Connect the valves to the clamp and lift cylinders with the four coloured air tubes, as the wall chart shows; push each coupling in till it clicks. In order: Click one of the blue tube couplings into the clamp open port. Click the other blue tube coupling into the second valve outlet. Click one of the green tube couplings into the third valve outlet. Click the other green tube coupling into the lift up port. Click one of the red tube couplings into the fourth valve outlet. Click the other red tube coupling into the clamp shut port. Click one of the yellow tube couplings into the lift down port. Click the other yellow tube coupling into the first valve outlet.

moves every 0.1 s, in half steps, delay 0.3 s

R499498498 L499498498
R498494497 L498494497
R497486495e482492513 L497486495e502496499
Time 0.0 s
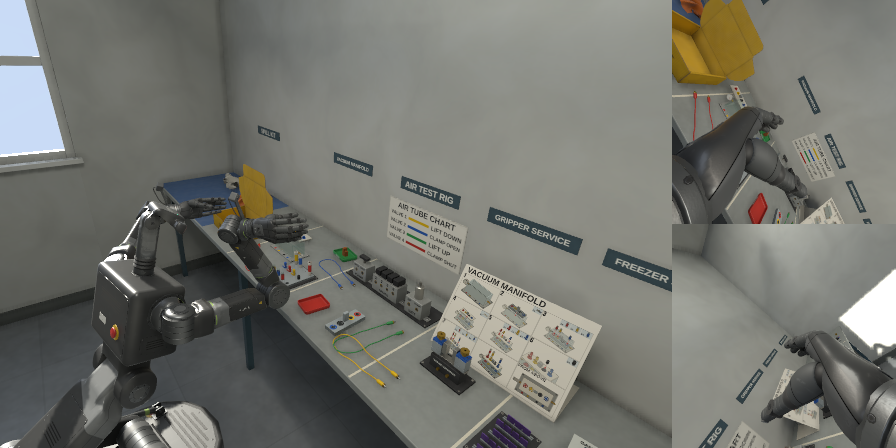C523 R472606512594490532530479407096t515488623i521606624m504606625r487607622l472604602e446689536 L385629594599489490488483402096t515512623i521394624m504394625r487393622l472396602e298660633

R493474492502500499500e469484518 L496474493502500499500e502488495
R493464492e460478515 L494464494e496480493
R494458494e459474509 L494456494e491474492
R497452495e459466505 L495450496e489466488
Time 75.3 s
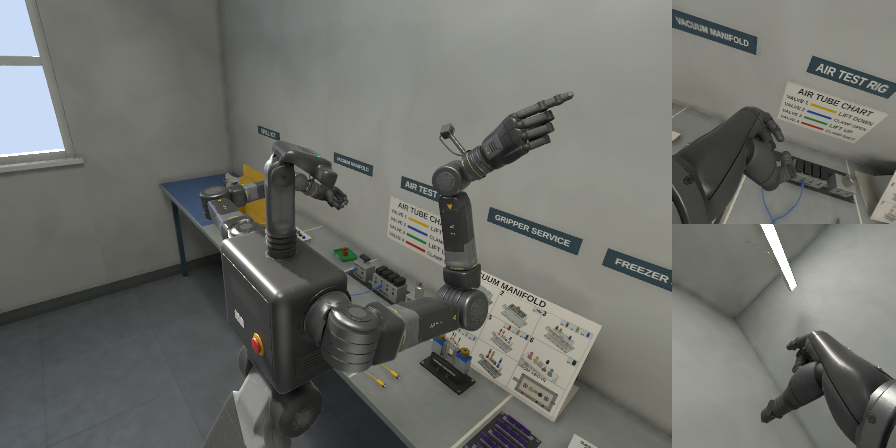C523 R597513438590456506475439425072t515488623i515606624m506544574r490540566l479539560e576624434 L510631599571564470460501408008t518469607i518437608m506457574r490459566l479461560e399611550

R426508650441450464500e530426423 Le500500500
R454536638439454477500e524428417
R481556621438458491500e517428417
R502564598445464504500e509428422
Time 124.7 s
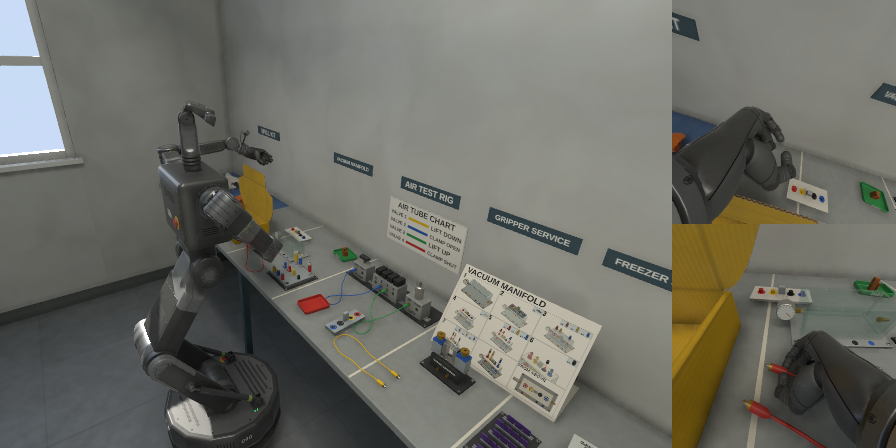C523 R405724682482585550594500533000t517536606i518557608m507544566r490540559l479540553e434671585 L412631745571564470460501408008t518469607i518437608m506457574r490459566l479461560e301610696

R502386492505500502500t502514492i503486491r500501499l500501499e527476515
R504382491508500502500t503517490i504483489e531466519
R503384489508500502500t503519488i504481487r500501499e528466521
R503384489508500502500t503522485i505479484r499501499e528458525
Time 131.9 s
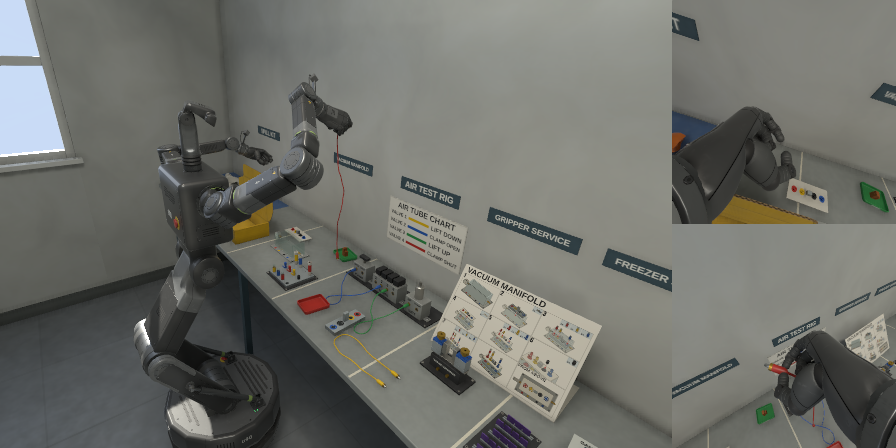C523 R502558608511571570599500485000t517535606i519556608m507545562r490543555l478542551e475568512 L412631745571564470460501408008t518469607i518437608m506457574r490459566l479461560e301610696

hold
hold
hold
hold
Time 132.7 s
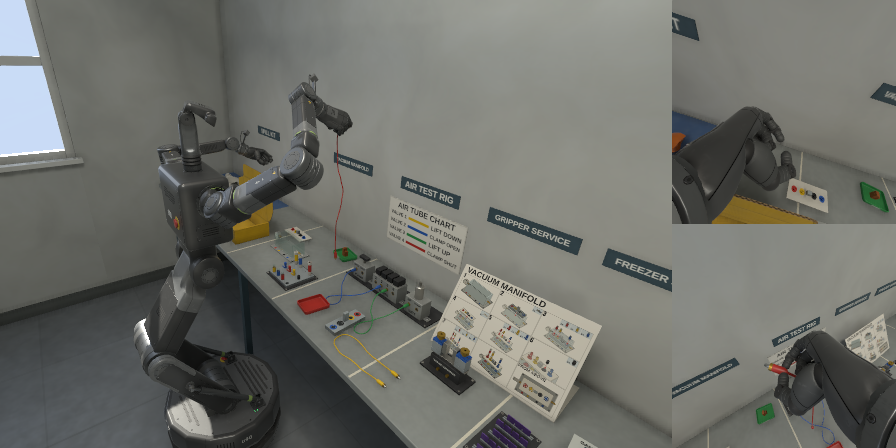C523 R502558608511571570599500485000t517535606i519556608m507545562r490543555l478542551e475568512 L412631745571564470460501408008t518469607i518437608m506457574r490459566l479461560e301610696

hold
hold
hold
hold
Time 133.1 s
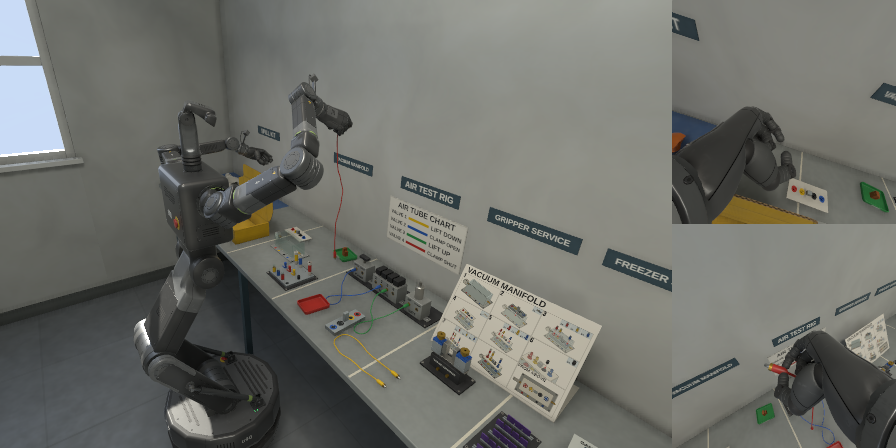C523 R502558608511571570599500485000t517535606i519556608m507545562r490543555l478542551e475568512 L412631745571564470460501408008t518469607i518437608m506457574r490459566l479461560e301610696

hold
hold
hold
hold
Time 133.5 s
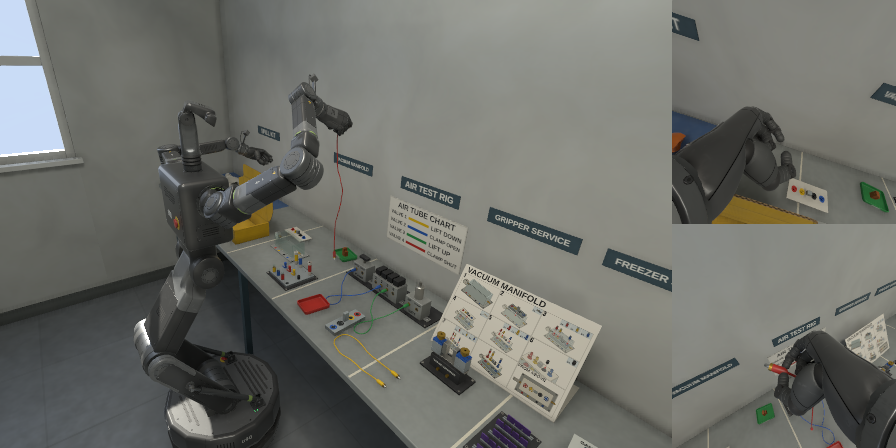C523 R502558608511571570599500485000t517535606i519556608m507545562r490543555l478542551e475568512 L412631745571564470460501408008t518469607i518437608m506457574r490459566l479461560e301610696

hold
hold
hold
hold
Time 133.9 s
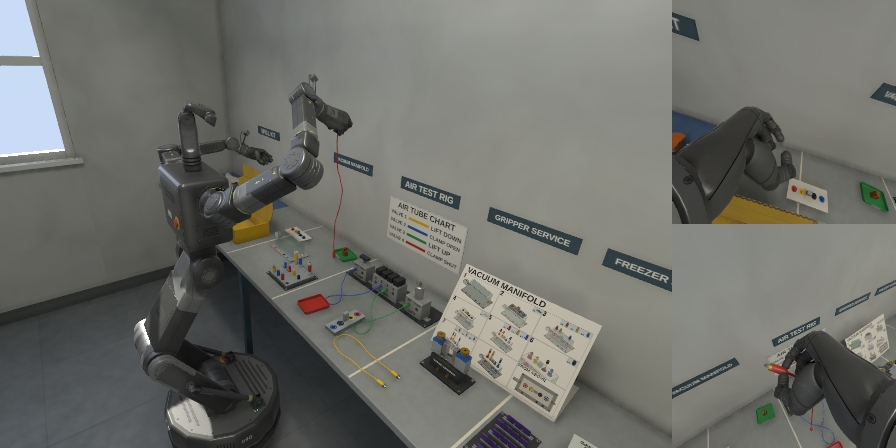C523 R502558608511571570599500485000t517535606i519556608m507545562r490543555l478542551e475568512 L412631745571564470460501408008t518469607i518437608m506457574r490459566l479461560e301610696

hold
hold
hold
hold
hold
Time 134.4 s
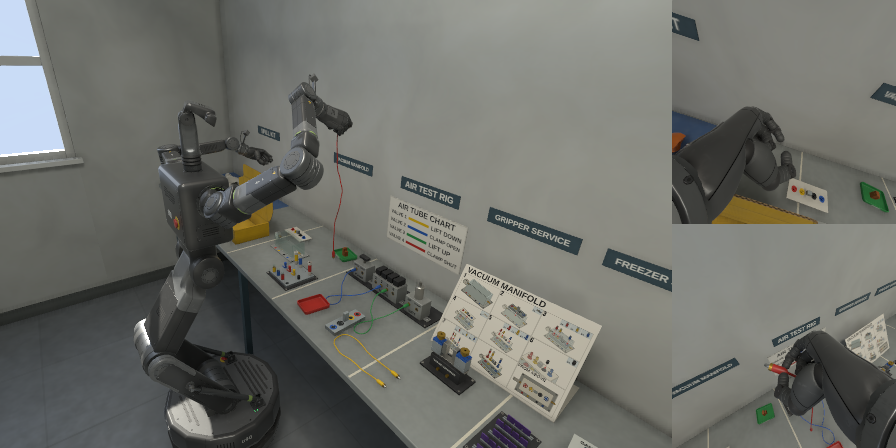C523 R502558608511571570599500485000t517535606i519556608m507545562r490543555l478542551e475568512 L412631745571564470460501408008t518469607i518437608m506457574r490459566l479461560e301610696

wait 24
Rt501512494i503487491
hold
hold
hold
R501502497
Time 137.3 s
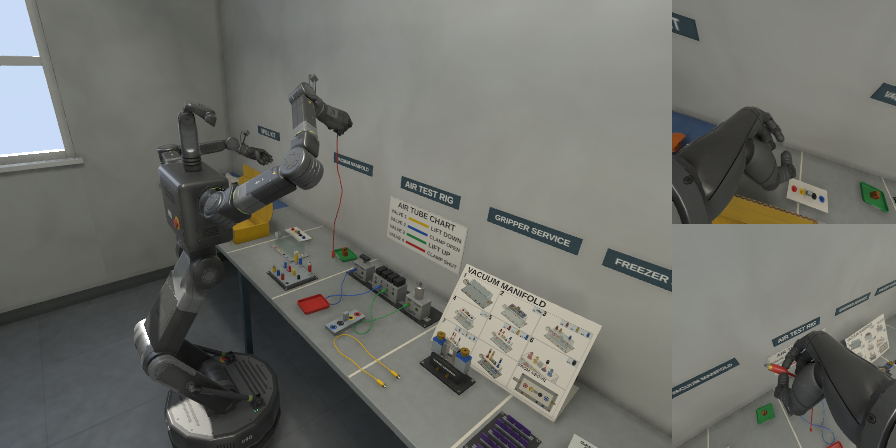C523 R502558608511571570599500485000t517535606i519556608m507545562r490543555l478542551e475568512 L412631745571564470460501408008t518469607i518437608m506457574r490459566l479461560e301610696

R501522497
R501550497
R502580496
R503600494e513544470
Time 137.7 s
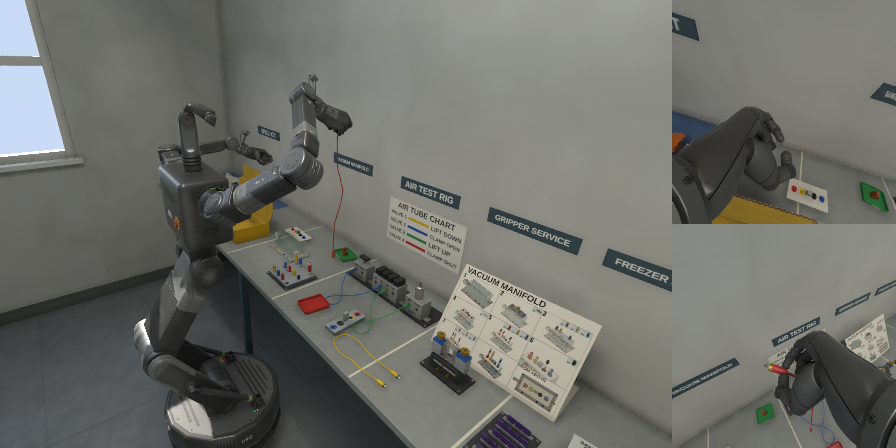C523 R502558608511571570599500485000t516535606i519556608m507545562r490543555l478542551e475568512 L412631745571564470460501408008t518469607i518437608m506457574r490459566l479461560e301610696

R503612494e511548466
R502614492498502501500e508544470
R504612486
R506610478498506504500
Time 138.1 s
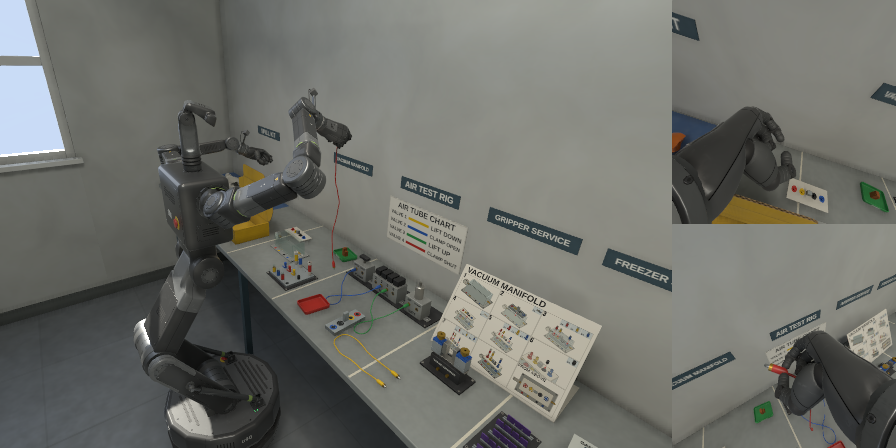C523 R502572608511571570599499485000t516535606i519556608m507545562r490543555l478542551e477574508 L412631745571564470460501408008t518469607i518437608m506457574r490459566l479461560e301610696

R511606466498510504500
R515602457496512505500
R518596446494514506500e491540464
R521594440494518506500e487538461
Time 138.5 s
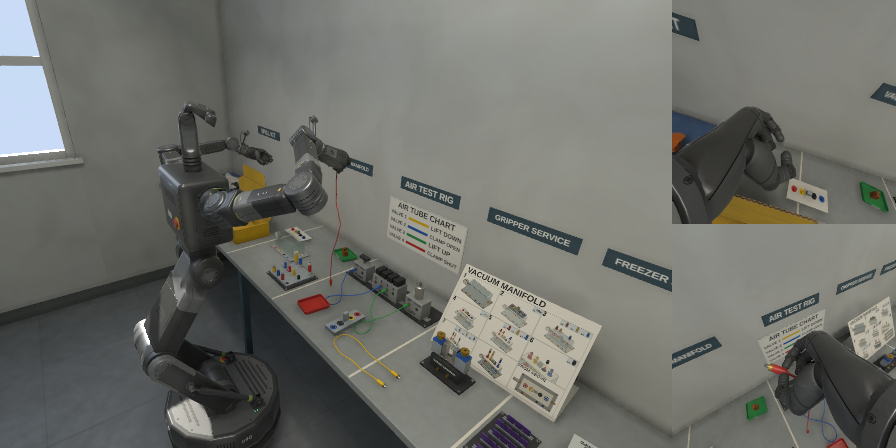C523 R502595606512571569599500483000t516535606i519556608m507545562r490543555l478542551e479584502 L412631745571564470460501408008t518469607i518437608m506457574r490459566l479461560e301610696

R522590437494520506500e485538458
R522592437492520507500
R522590437492518507500i503487492
R523590439492518507500
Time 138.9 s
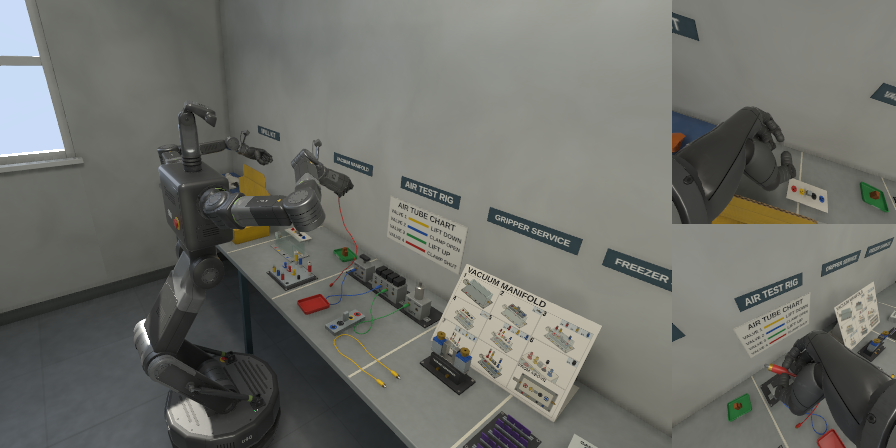C523 R506615596516574565596503473000t516535606i519556608m507545562r490543555l478542551e478593494 L412631745571564470460501408008t518469607i518437608m506457574r490459566l479461560e301610696

R527592441495520507500t502513493
R530592447495520507500
R535596453495520507500
R541596459495518507500
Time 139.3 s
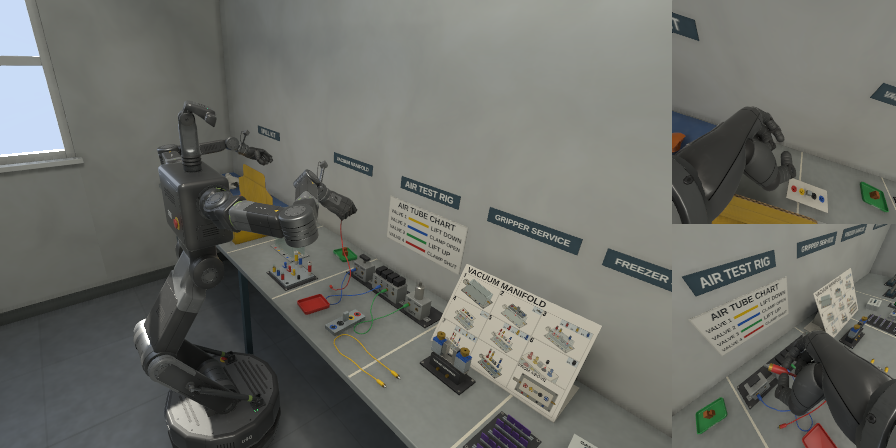C523 R510634583521578559592505460000t516535606i519556608m507545562r490543555l478542551e474602487 L412631745571564470460501408008t518469607i518437608m506457574r490459566l479461560e301610696

R548596466495518507500e507510512
R551594473495520507500t503516491i504485490
R554594478495520507500t503518489i504483488
R553596479496520509500t504521486i505480485
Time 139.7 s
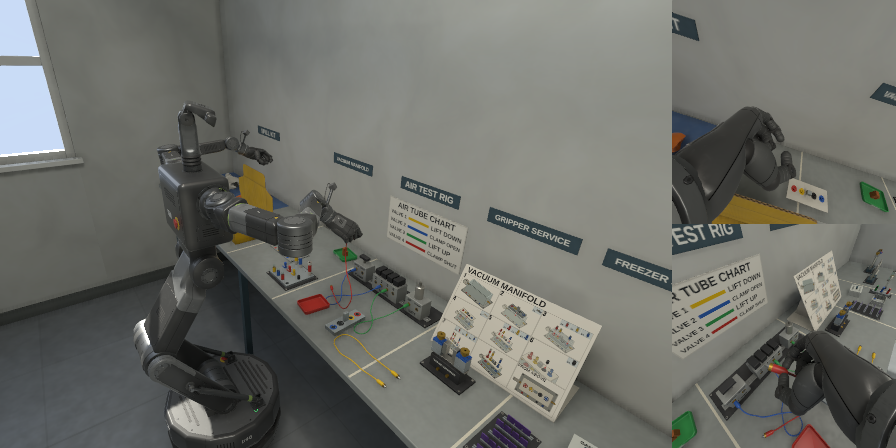C523 R517653574524581554585508448000t516535606i519556608m507545562r490543555l478542551e473607483 L412631745571564470460501408008t518469607i518437608m506457574r490459566l479461560e301610696

R553598477498518508500t504523484i505478483
R553596477497518506500t505526481i506477480e526512538
R553594477497518506500t505527480i506476479
R553592479495520507500
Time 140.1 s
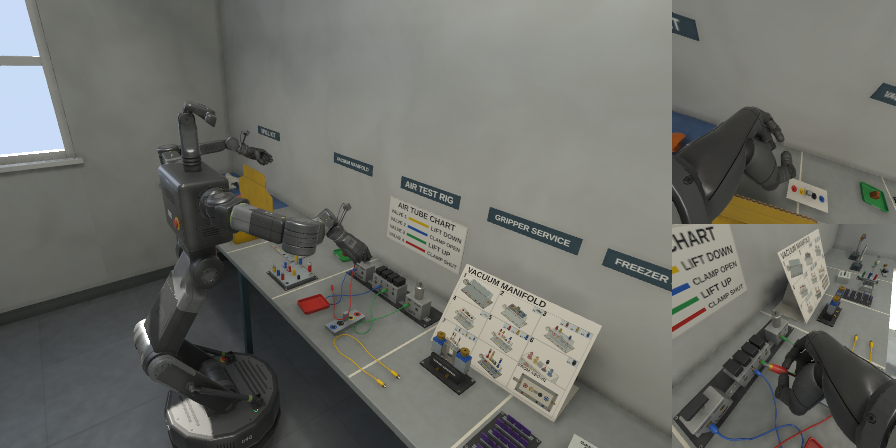C523 R528673568527584548577511437000t516535606i519556608m507545562r490543555l478542551e477609489 L412631745571564470460501408008t518469607i518437608m506457574r490459566l479461560e301610696

R553596479496520509500e524542551
R552592482497518506500e520542548
R548584491498514505500
R544570505498508504500
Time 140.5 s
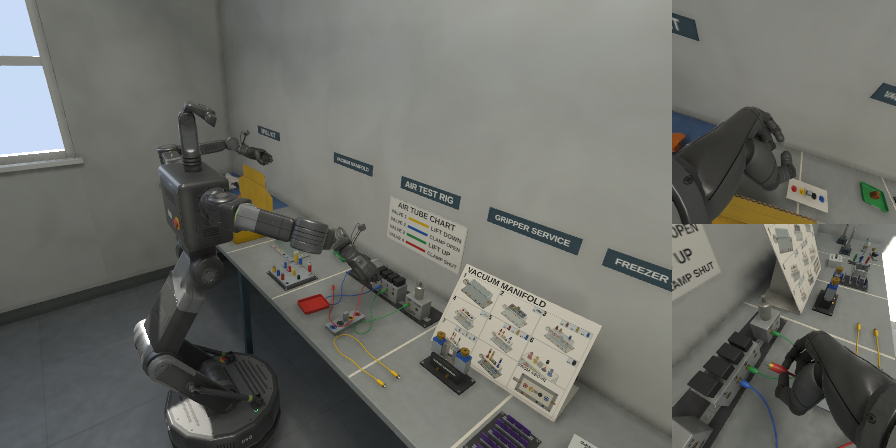C523 R539693564528586542568514427000t517536606i519556608m507545562r490543555l478542551e482613497 L412631745571564470460501408008t518469607i518437608m506457574r490459566l479461560e301610696

R533550514
R524534514
R512516509
Rt504523484i505478483l501500500
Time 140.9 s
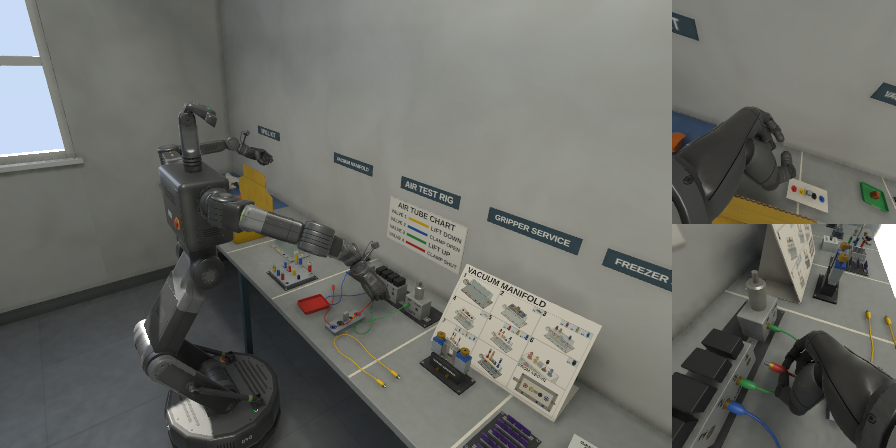C523 R549710562528588538560515421000t517536606i519556608m507545562r490543555l478542551e486621508 L412631745571564470460501408008t518469607i518437608m506457574r490459566l479461560e301611696

R499500498t503519487i504481486m500501498r500501499l500500499
Rt502515491i503485490r500501498l500501498
Rt502512493i503487492r500501499l500500499
Rm500500501
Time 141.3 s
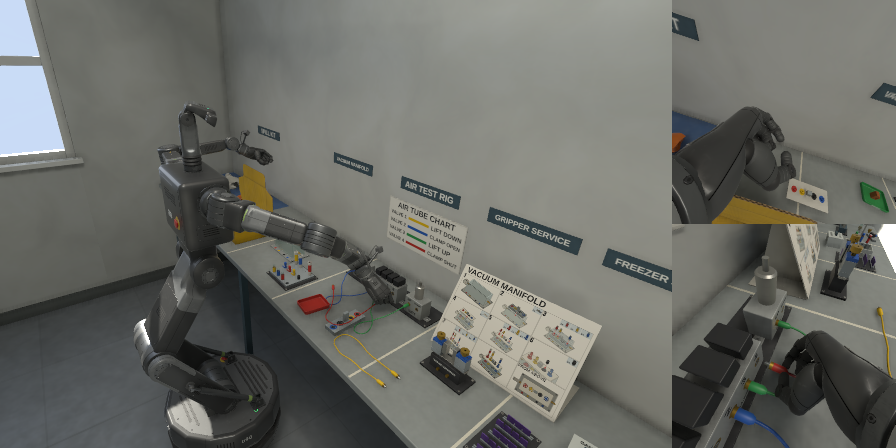C523 R552715564528588537559515421000t517536606i519556608m507545562r490543555l478542551e487624513 L412631745571564470460501408008t518469607i518437608m506457574r490459566l479461560e301611696

R503498501
R505500504500496500500i503488492r500500501l501500501
R506500506
R505500504500496500500
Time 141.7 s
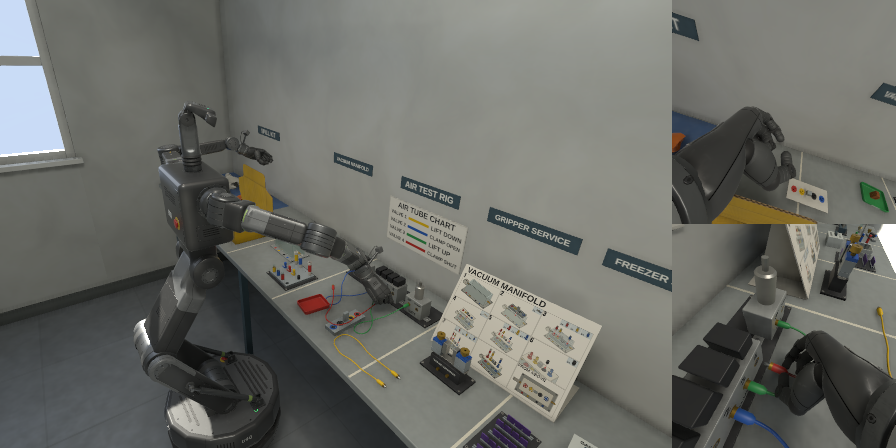C523 R552715564528588537559515421000t517536606i519556608m507546561r490544554l477543549e487624513 L412631745571564470460501408008t518469607i518437608m506457574r490459566l479461560e301611696

Rt503514493i503486492m500499501
R501498502500498500500
hold
R500498500
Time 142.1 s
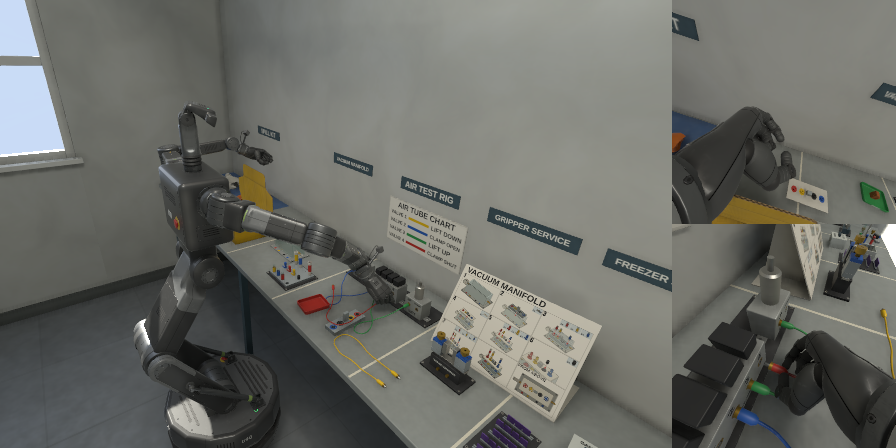C523 R553715565527589538561515422000t517535606i519556608m507546562r490544555l478542550e487625514 L412631745571564470460501408008t518469607i518437608m506457574r490459566l479461560e301611696

hold
hold
hold
R502500499
R504500500
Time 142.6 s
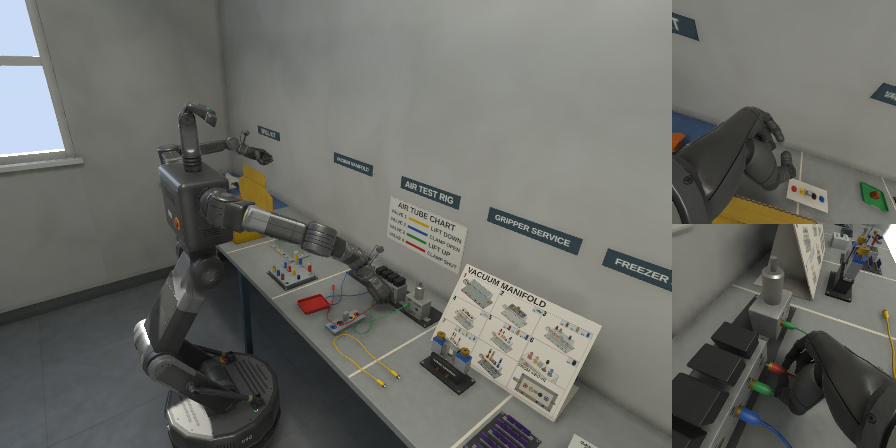C523 R553715566527589538562515423000t517535606i519555608m507545563r490544555l478543550e487625514 L412631745571564470460501408008t518469607i518437608m506457574r490459566l479461560e301611696

R505498502
hold
R503498501
R504498502
R504500502
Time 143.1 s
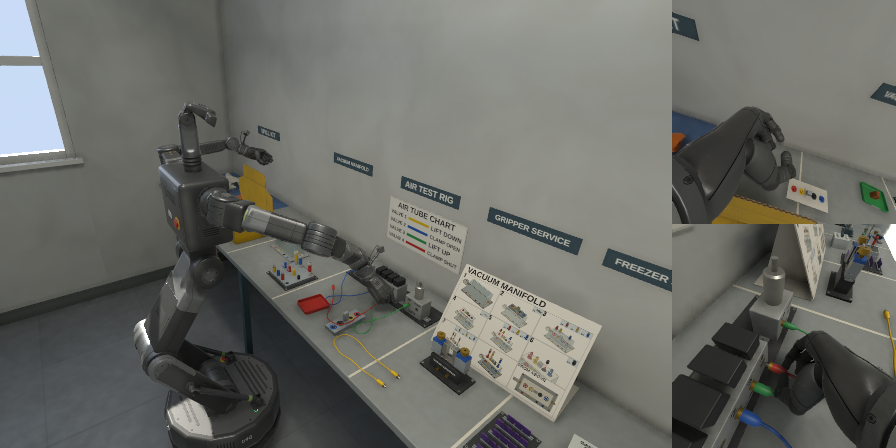C523 R554715566527589538562515423000t517535606i519555608m507545563r490544555l478543550e488625515 L412631745571564470460501408008t518469607i518437608m506457574r490459566l479461560e301611696

R506498503t502516490i503485490
Rt503519488i504482488r500499500
R504498502t504522486i505480485
Rt505524484i505478483
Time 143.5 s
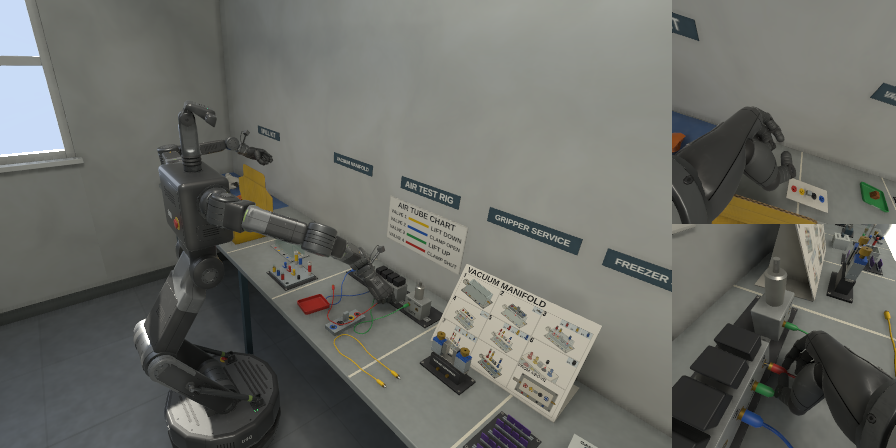C523 R554715566527589538562515423000t517535606i519555608m507545563r490544555l478543550e488625516 L412631745571564470460501408008t518469607i518437608m506457574r490459566l479461560e301611696

Rt505527481i506476480l500499500
Rt506529479i507474478
Rt506529478
Ri507473477
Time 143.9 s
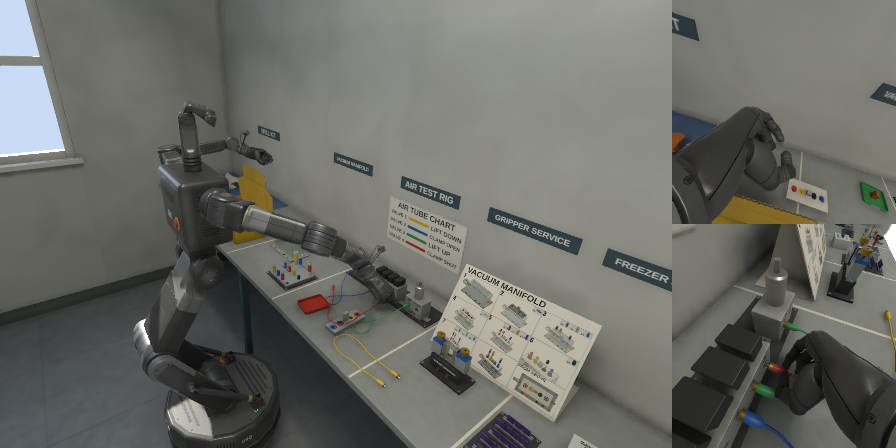C523 R555715566527589538562515423000t516535606i519555608m507545563r490543555l478542550e488625516 L412631745571564470460501408008t518469607i518437608m506457574r490459566l479461560e301611696

hold
hold
hold
hold
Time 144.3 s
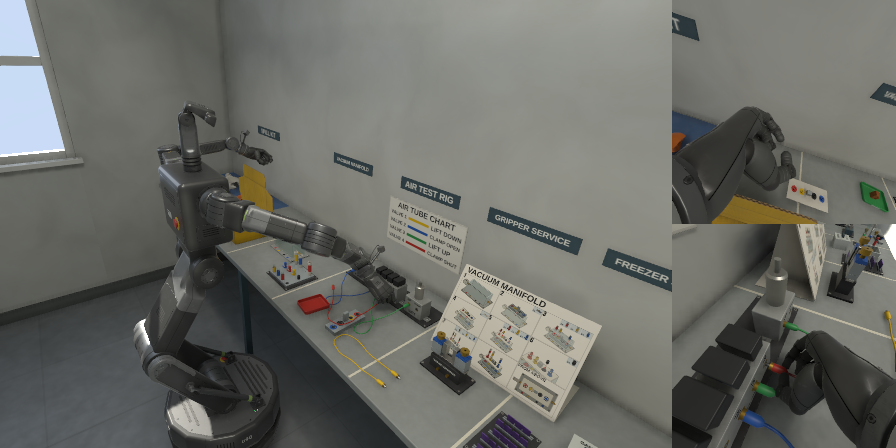C523 R555715567527589538562515423000t516536606i518556609m507545563r490543555l478542550e488625516 L412631745571564470460501408008t518469607i518437608m506457574r490459566l479461560e301611696

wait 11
R504496502503504498500
R503492505504506495500
R504490507
R508490509
R510490513
R511492515e504494516
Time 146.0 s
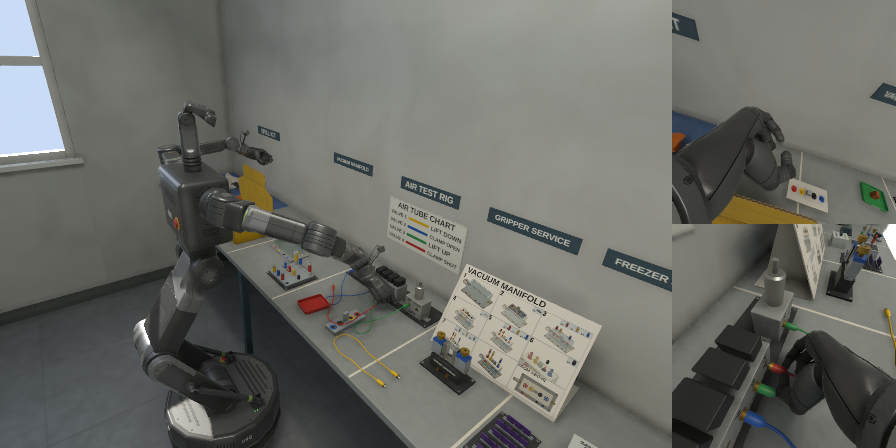C523 R555715567529588539561515422000t516537607i518556609m507545563r490543555l478542550e488625516 L412631745571564470460501408008t518469607i518437608m506457574r490459566l479461560e301611696

R512492516
R513490518
R515492522
R516492523
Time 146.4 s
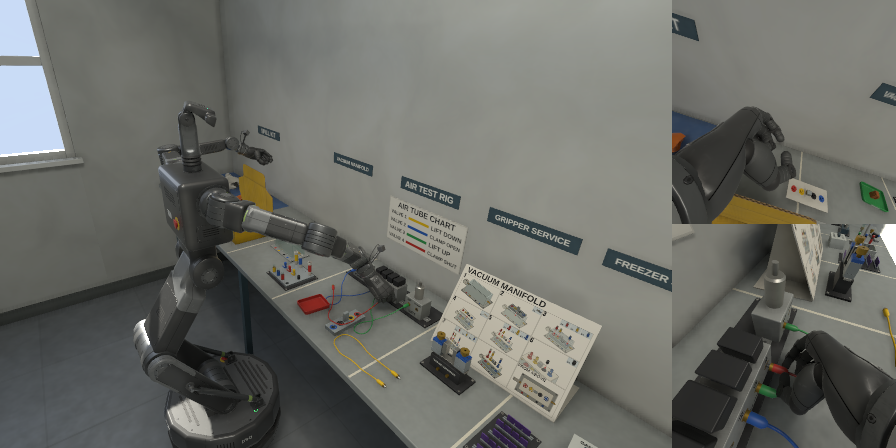C523 R555715567529588538560515421000t515537606i518556609m507545563r490543555l478542550e488625517 L412631745571564470460501408008t518469607i518437608m506457574r490459566l479461560e301610696

R516492525
R516492525
hold
hold
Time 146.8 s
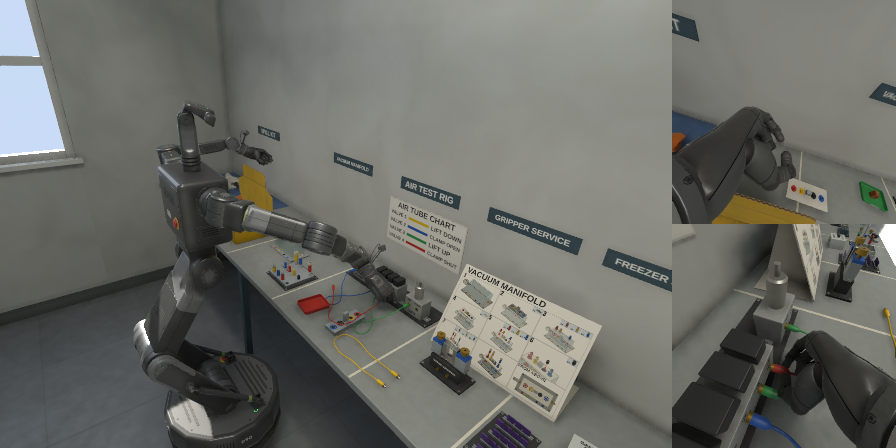C523 R556714568529588538559514421000t513538606i518557609m507545563r490543555l478542550e488625518 L412630744571564470460501408008t518469607i518437608m506457574r490459566l479461560e301610696

hold
R503494514t507522485i506476483
R499496510t502508496i502491496
R498496508t500499500i500501500
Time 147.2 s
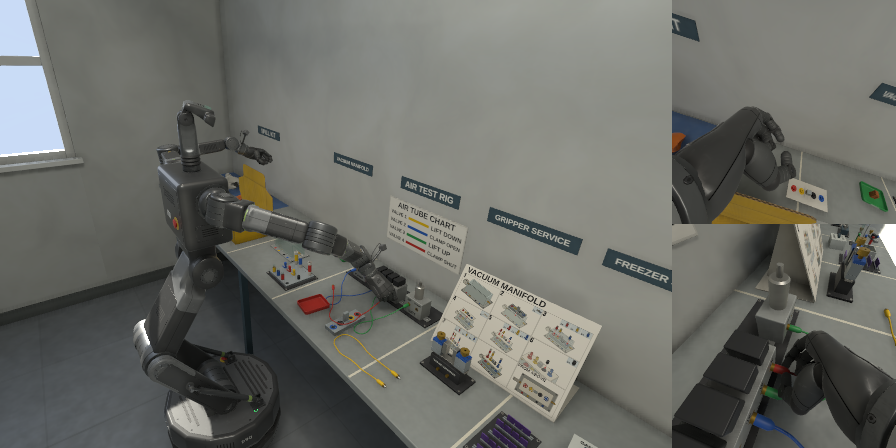C523 R557714568530588538559514421000t513538606i518557609m507545563r490543555l478542550e488625519 L412630744571564470460501408008t518469607i518437608m506457574r490459566l479461560e301610696

Rt500499500
Rt500498500i500501500
R499494507t500497500i500501499
R501476502t501494500i500504499m500500502r500499502l500499501
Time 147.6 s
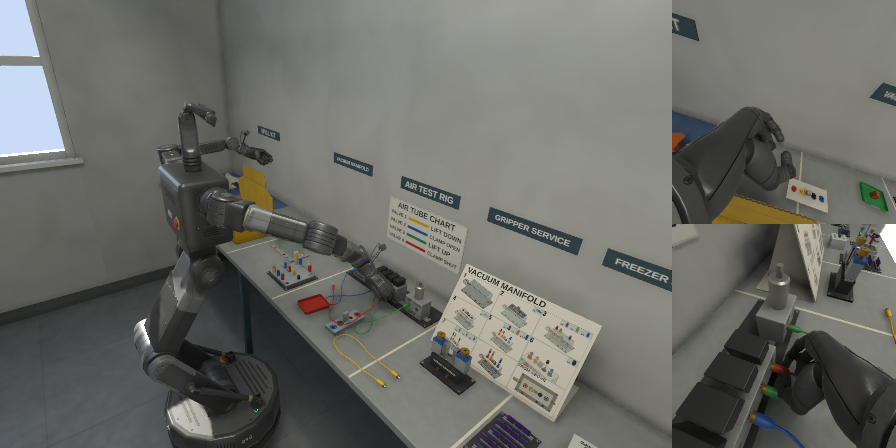C523 R556714569530587539560515421000t513537606i518559609m507545563r490543555l478542550e488625518 L412631745571564470460501408008t518469607i518437608m506457574r490459566l479461560e301610696

R499452498500498500500t502495500i499503498m500499506l501497503
R483436498499488498500t503497501r500499505l500499504
R461432504499476498500i500500499m499500506r500499504l501499503e490458446
R443446509498468497500t502500501m499500506r500499507l501500506e486464446
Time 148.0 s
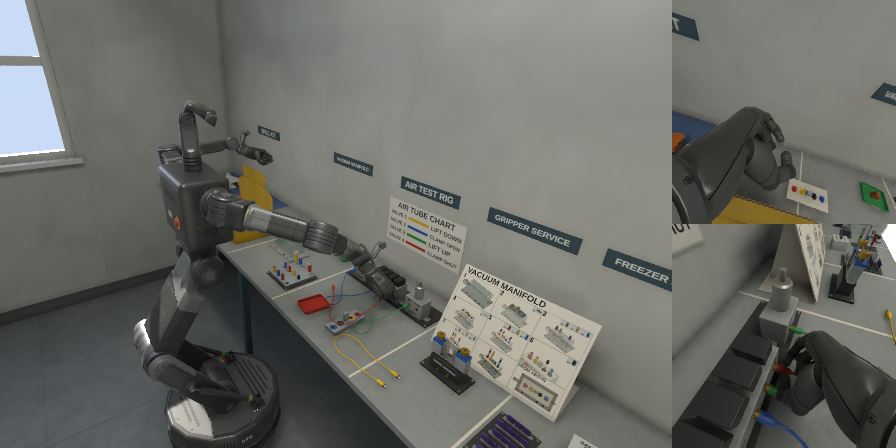C523 R557711570529587539560515422006t514532606i518563609m507545564r490542556l478541551e488624518 L412631745571564470460501408008t518469607i518437608m506457574r490459566l479461560e301610696

R434464514495464496500i500499500
R430478519497460495500t501500500m500500502r500499504
R428494520497460495500m500500501
R428496520497460495500m500500501l500500501
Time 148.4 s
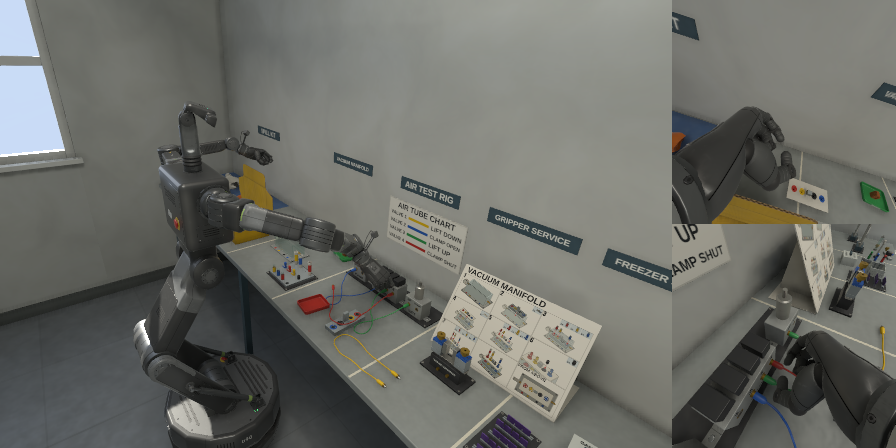C523 R548699571524587542573512432008t516531607i518564608m506544572r490541563l479539557e487618508 L412631745571564470460501408008t518469607i518437608m506457574r490459566l479461560e301611696

R427498521497462495500
R427498521498462497500
R426500519498462497500
R427502521499460494500e489496476
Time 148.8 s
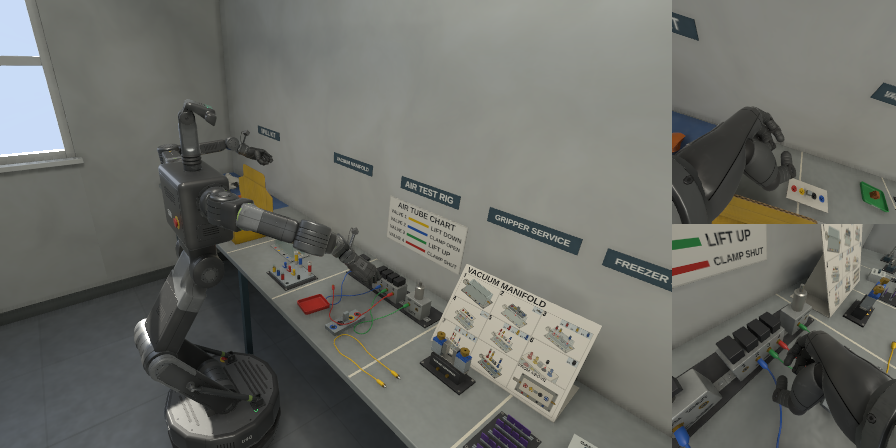C523 R534698575516588545589507454007t517531607i518564608m506543574r490540566l479539559e483616500 L412631745571564470460501408008t518469607i518437608m506457574r490459566l479461560e301610696

R428504520499460494500
R429506521500462496500
R433512519500464496500
R441528517500468496500
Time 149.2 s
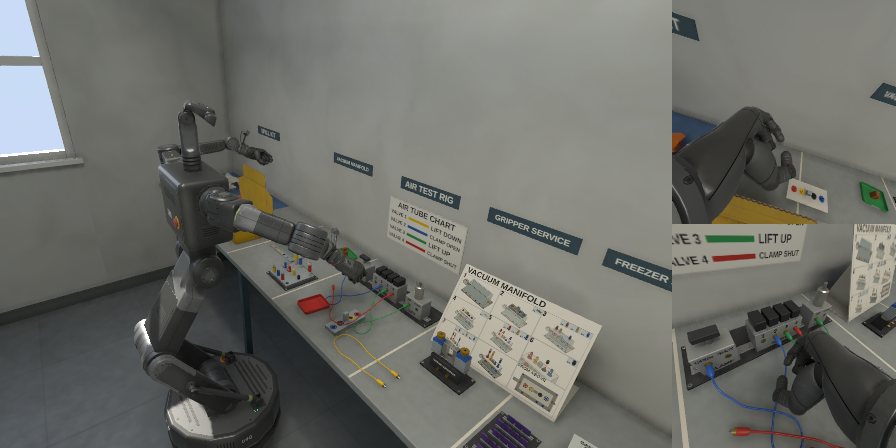C523 R518698579507588547598503480007t517531607i518564608m506543574r490540566l479539560e480616495 L412631745571564470460501408008t518469607i518437608m506457574r490459566l479461560e301610696

R456538511498474497500
R474542508
R490538503
R500524500
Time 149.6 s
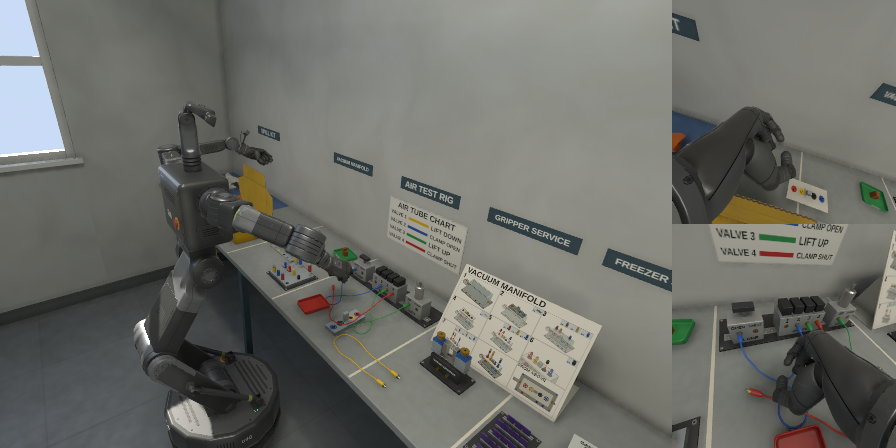C523 R505702583499588547600500503007t517531607i518564608m506543574r490540566l479539560e479618493 L412631745571564470460501408008t518469607i518437608m506457574r490459566l479461560e301610696

hold
hold
hold
R498510505t500497500i500502500
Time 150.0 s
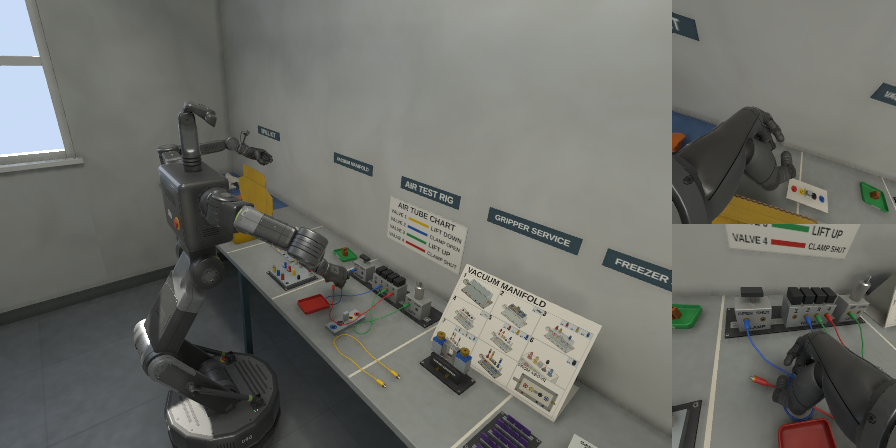C523 R503708584497589546600500507007t517531607i518564608m506543574r490540566l479539560e480621496 L412631745571564470460501408008t518469607i518437608m506457574r490459566l479461560e301610696

R496522514
R491538521500502500500
R488546527
R488552527500502500500
R490550524500502500500
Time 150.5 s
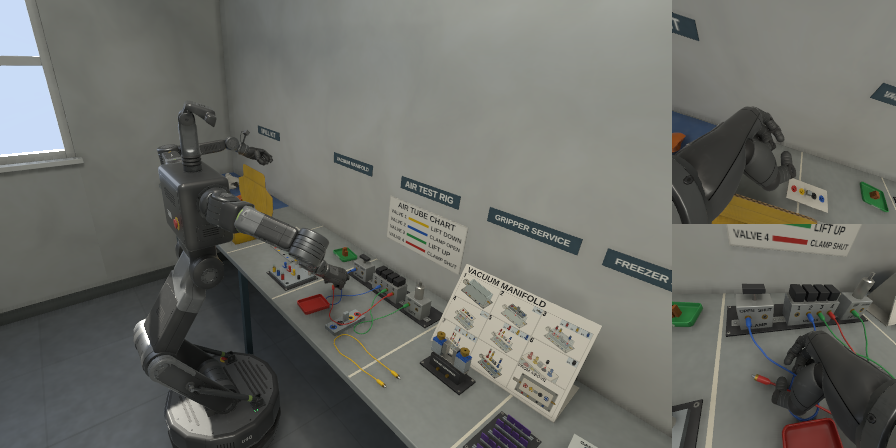C523 R503711586497589546600500507011t517528607i518565608m506544574r490540566l479539560e481623497 L412631745571564470460501408008t518469607i518437608m506457574r490459566l479461560e301610696

R494542515
R499528507
R501512502
R500504500
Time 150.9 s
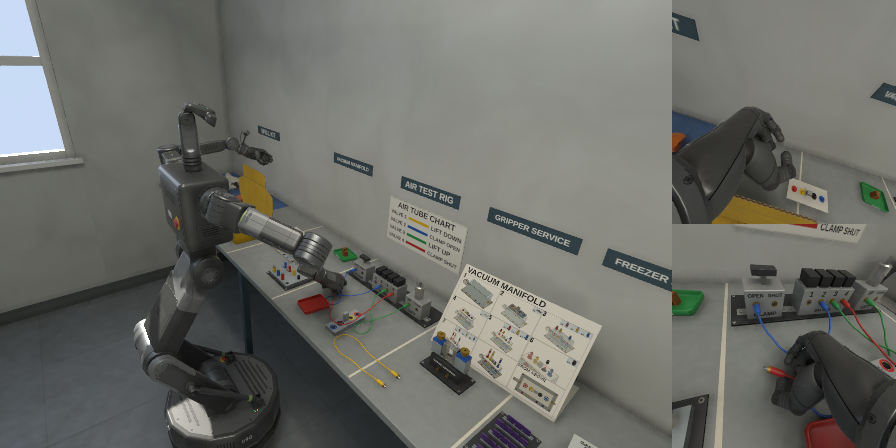C523 R500721591498589546600500506011t517528607i518566608m506544574r490540566l479539560e483630505 L412631745571564470460501408008t518469607i518437608m506457574r490459566l479461560e301610696

hold
hold
hold
Rt500505500i500495500
hold
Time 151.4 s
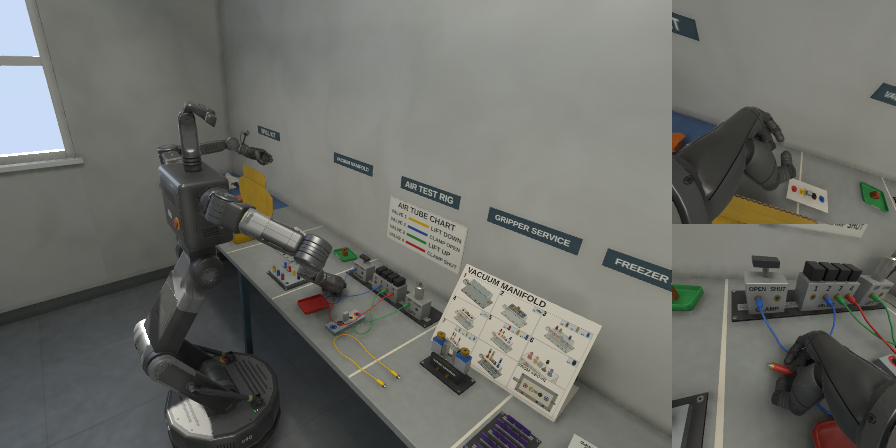C523 R500724592498589546600500506011t517528607i518566608m506544574r490540566l479539560e483633508 L412631745571564470460501408008t518469607i518437608m506457574r490459566l479461560e301610696

Ri500495500
Ri501494500
hold
Rt501502499i501494499
Rt500503499i500494499
